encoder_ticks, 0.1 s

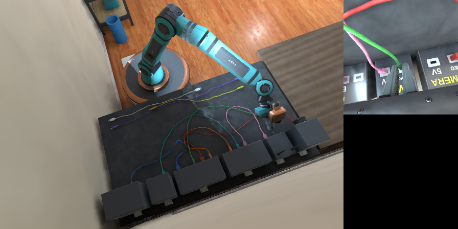R joints -58 21 92 -53 35 73, 631 731 55, 71 28 -64, -36 93 0, 9. Camera 1003 342 1133, -38 -11 -92, -3 99 -11
1383,2292,3091,1444,2450,2880,9

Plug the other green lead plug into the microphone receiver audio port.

1384,2295,3089,1439,2452,2890,0
